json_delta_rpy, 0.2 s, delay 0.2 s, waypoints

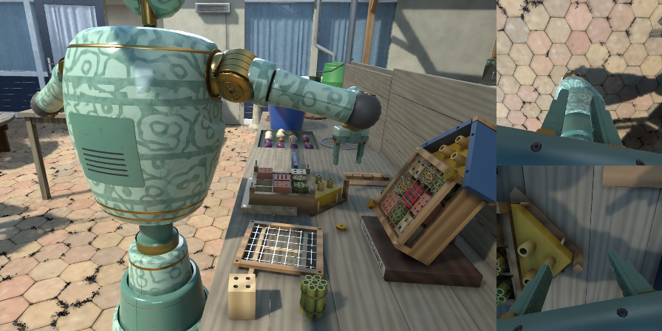R 430 -500 139, 3 1 -100, 50 -87 0, 75. L 343 330 161, 0 -1 -100, 54 -84 1, 29. Base. Camera -720 -554 514, 88 32 -34, 35 -94 1

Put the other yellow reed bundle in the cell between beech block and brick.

{"right": {"position": {"x": -21.6, "y": -53.5, "z": -0.5}, "rotation": {"roll": -3.3, "pitch": 5.4, "yaw": 0.3}}, "left": {"position": {"x": 0.4, "y": 0.2, "z": -0.5}, "rotation": {"roll": 0.1, "pitch": 0.0, "yaw": 0.0}}, "base": {"forward": 0.4, "left": -0.1, "turn_left": 0.0}}
